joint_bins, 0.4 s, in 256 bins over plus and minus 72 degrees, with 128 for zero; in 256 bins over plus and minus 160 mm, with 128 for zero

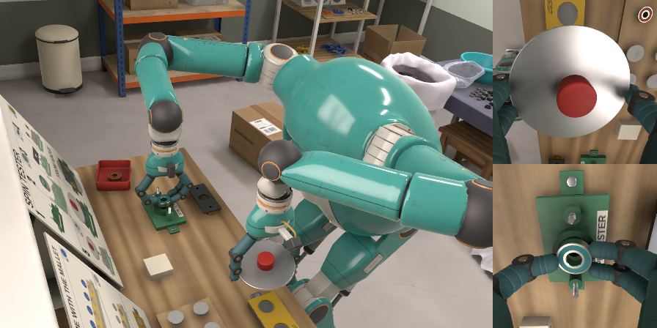R joints 119 55 -79 109 93 -85 -101, 484 -71 38, 1 0 -100, -100 -2 -1, 27, tips 0 -24 129, 12 21 131, -12 20 131. L joints 149 97 -106 128 -72 83 58, 414 273 128, 0 0 -100, 100 0 0, 93, tips 0 58 146, 12 -54 147, -12 -51 148. Torso joints 291. Base. Camera 804 803 797, -43 -70 -56, -88 46 10

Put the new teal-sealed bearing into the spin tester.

127 127 128 127 127 129 128 25 128 128 128 128 128 128 128 128 128 128 128 128 128 128 128 128 158 128 128 128 128 128 128 128 128 128 128 128 128 128
